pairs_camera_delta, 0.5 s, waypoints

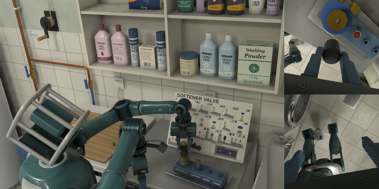R -7 287 1092, 9 89 45, 20 43 -88, 110. L 189 239 1493, 8 89 45, 98 1 -19, 33. Base. Camera 1092, -9 -89 -45

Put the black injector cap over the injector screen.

R: position x=+0 y=+0 z=+0 rotation rx=+0.0 ry=+0.0 rz=+0.0 | L: position x=+69 y=+21 z=+29 rotation rx=-0.2 ry=-4.7 rz=-2.9 grip=-6 | base forward=+0 left=+0 turn_left=+0.0
